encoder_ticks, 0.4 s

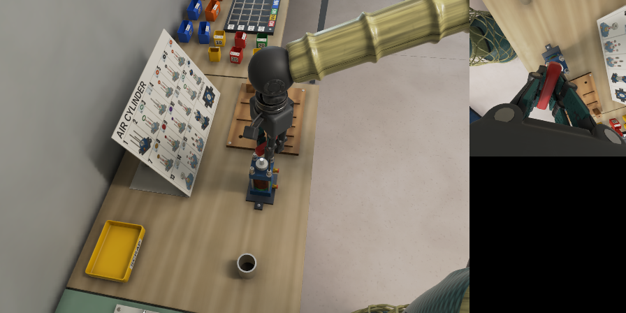R joints 166 21 26 108 -27 -71 147, 616 -162 248, 0 -1 -100, 92 -40 0, 16. Torso joints 453. Base. Camera 403 275 921, 33 -46 -83, -86 -51 -7
3941,2291,2349,3280,1739,1243,3716,16,453,0,0,2048

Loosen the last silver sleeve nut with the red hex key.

3858,2405,2492,3276,1617,1165,3224,0,452,0,0,2048
